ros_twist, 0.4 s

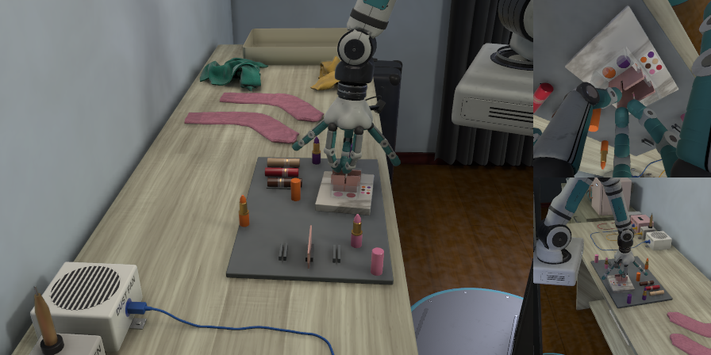R 372 238 866, 3 15 -99, -22 96 14, 14, tips 0 -15 146, 110 -36 132, 9 12 147, -9 12 147, -112 -36 130. Camera 0 1263 1435, 42 -77 -48, -89 -46 -3

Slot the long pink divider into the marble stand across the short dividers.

twist: {linear: {x: -0.011, y: 0.145, z: 0.013}, angular: {x: -0.10, y: 0.16, z: -0.98}}
gripper: {position: 0.016}
thumb: {thumb_x: 0.000, thumb_y: 0.000, thumb_z: 0.000}
index: {index_x: 0.000, index_y: 0.000, index_z: 0.000}
middle: {middle_x: 0.003, middle_y: 0.003, middle_z: -0.003}
ring: {ring_x: 0.000, ring_y: 0.003, ring_z: 0.000}
little: {little_x: 0.000, little_y: 0.000, little_z: 0.000}
